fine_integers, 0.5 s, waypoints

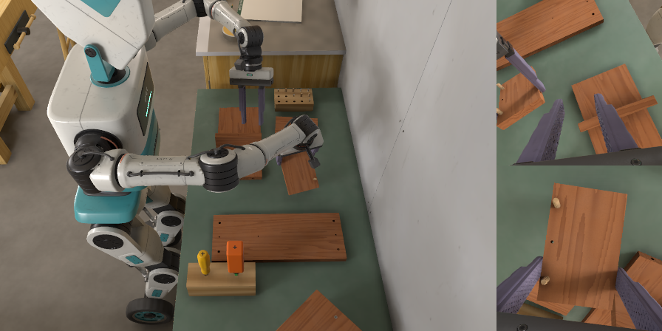R 577 17 114, 1 39 -92, -97 -21 -10, 101. L 438 92 211, 1 -44 -90, -97 23 -12, 45. Base. Camera 420 -864 1180, 0 62 -78, 100 -1 -1
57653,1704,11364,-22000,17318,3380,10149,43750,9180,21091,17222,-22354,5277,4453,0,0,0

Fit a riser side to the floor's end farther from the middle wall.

55901,877,14256,-15871,23416,7177,9173,45437,8058,23610,9270,-26770,8500,4453,60,-7,-5
